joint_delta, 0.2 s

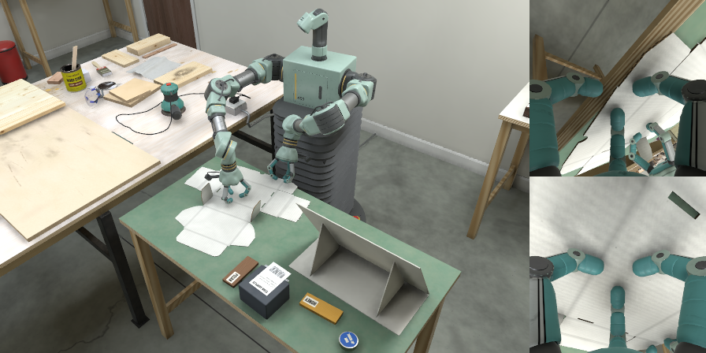R joints 98 11 -123 66 -86 73 23, 598 -79 0, 1 7 -100, -100 -6 -1, 36, tips 0 -25 130, 22 14 128, -24 14 131. L joints 100 7 -124 131 -157 95 168, 410 33 0, 50 3 -87, 38 89 25, 37, tips 0 26 132, 23 -14 132, -23 -13 132. Torso joints 284. Base. Camera 1721 837 1236, -65 -44 -62, -53 85 -4

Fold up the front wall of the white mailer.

R479497498488500490495494t500503500i496496501m506496498 L492519516483509497464501t500500500i499501500m500500500 T499 B500500500
